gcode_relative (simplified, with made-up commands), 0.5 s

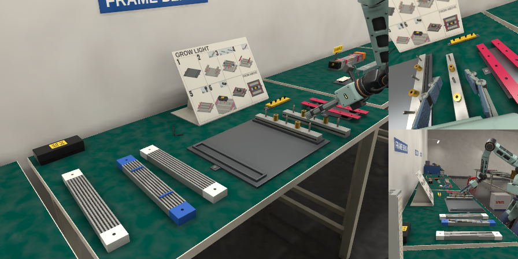R 515 -265 858, 76 -1 -65, -2 -100 -1, 68. Base. Camera -24 723 1302, 71 -56 -43, -63 -77 -5

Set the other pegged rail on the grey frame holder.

G91 G1 X-0.6 Y-0.8 Z-22.2 A0.2 B0.1 C0.2 S68.3
